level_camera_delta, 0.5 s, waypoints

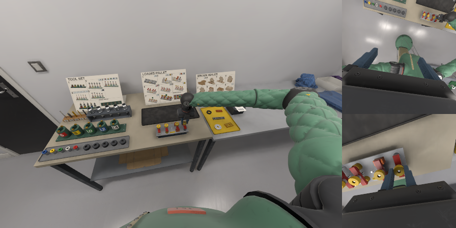R 101 642 550, 0 100 0, 99 0 14, 27. L -320 -130 226, 0 100 0, 98 0 17, 110. Base. Head -10 45. Camera 740, 0 71 70, 100 0 0

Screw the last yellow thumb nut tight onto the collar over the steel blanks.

R500501500500627500473 L500500500500500501500 B500500500
